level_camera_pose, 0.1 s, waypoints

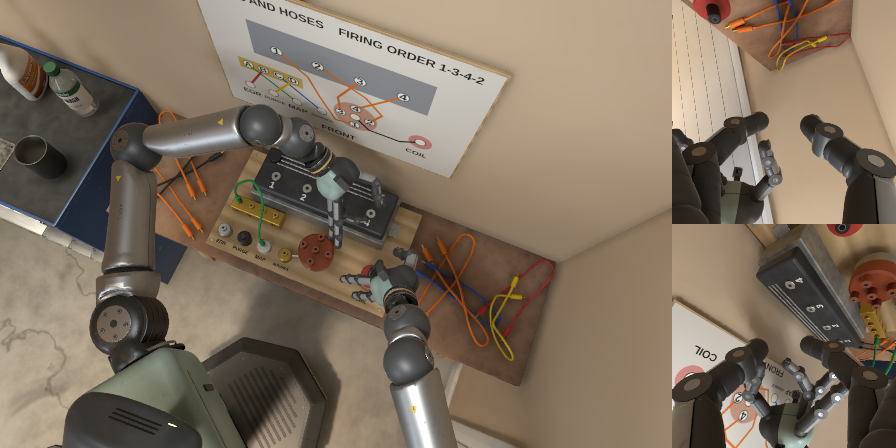R 107 978 223, -3 75 66, -81 37 -46, 26, tips 0 -22 145, 23 103 129, 0 21 147, -23 100 132. L 71 983 334, 64 64 -41, 71 -29 65, 26, tips 0 23 145, 23 -100 131, 0 -21 147, -23 -101 131. Base. Camera 1309, 0 96 29, 100 0 0
R527745306497575566419537454026t500500500i500500500m500500500r500500500 L518746333564564459571471565026t500500500i500500500m500500500r500500500 B500500500

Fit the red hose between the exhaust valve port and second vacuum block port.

R539753303502582557442548434026m500500499r500504497 L518746334565564459570471565026i500498498m500499500r500497497
